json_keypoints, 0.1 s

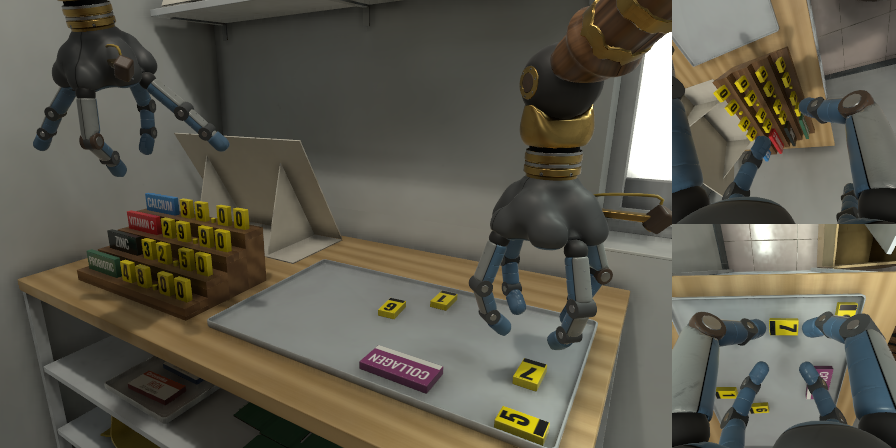R 554 -444 92, 1 0 -100, -47 88 -1, 68, tips 0 -44 179, 44 0 179, 0 44 179, -43 0 179. L 548 143 282, 26 5 -97, -95 -16 -26, 60, tips 0 40 179, 146 0 158, 0 -40 179, -146 0 157. Base. Camera -33 -386 377, 91 32 -28, 32 -95 -2
{"right": {"points": [552.5, -443.2, 212.5, 574.2, -482.7, 92.8, 532.8, -404.8, 92.2], "thumb": [0.0, -43.9, 178.9], "index": [44.1, 0.1, 178.9], "middle": [0.3, 43.9, 178.8], "ring": [-43.5, -0.3, 178.9]}, "left": {"points": [517.6, 137.1, 397.9, 510.4, 136.1, 271.7, 586.3, 149.3, 292.4], "thumb": [0.0, 39.6, 178.9], "index": [145.7, 0.0, 157.8], "middle": [0.1, -39.7, 178.7], "ring": [-146.1, 0.1, 157.3]}, "base": [0.0, 0.0, 0.000]}

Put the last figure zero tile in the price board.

{"right": {"points": [553.5, -443.8, 245.2, 574.7, -483.2, 125.2, 532.5, -404.2, 125.2], "thumb": [0.0, -43.8, 178.8], "index": [44.2, 0.2, 178.8], "middle": [0.4, 44.3, 178.8], "ring": [-43.8, -0.3, 179.1]}, "left": {"points": [517.9, 137.1, 397.9, 510.9, 136.2, 271.7, 586.4, 149.3, 292.3], "thumb": [0.0, 39.3, 178.9], "index": [145.6, 0.0, 157.9], "middle": [0.1, -39.3, 178.8], "ring": [-145.6, 0.1, 157.9]}, "base": [-0.1, 0.0, 0.000]}
